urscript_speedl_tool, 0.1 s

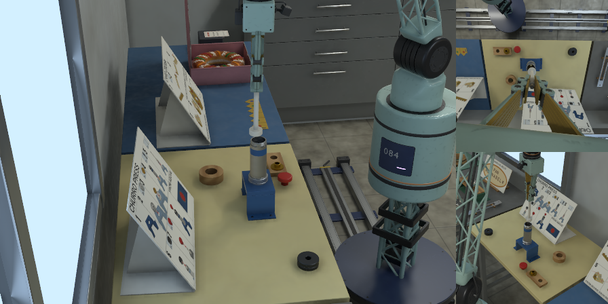R 67 745 1663, -2 100 -1, -2 -1 -100, 12. Base. Camera 1993, -1 50 87, 100 2 0

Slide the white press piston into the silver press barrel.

speedl(in_tool([0.013, -0.004, 0.030, 0.05, 0.03, -0.11]), a=5)
rq_move(255)
set_base([0.000, 0.000, 0.00])
